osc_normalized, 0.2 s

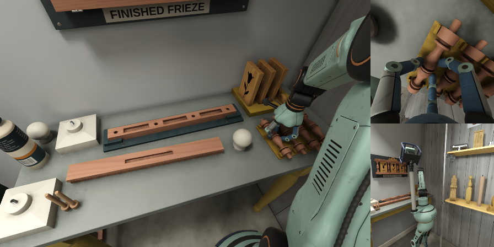R 350 -283 6, 0 1 -100, -2 -100 -1, 34, tips 0 -27 146, 18 11 146, -22 14 145. Base. Head -17 49. Camera 44 188 560, 63 -19 -75, -29 -96 0

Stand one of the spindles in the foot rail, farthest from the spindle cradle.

[0.002, 0.006, 0.076, 0.000, 0.000, 0.000, 0.74, 0.000, 0.011, -0.003, 0.000, 0.000, 0.000, 0.000, 0.000, 0.000, 0.000, 0.000, 0.000, 0.000, 0.000]
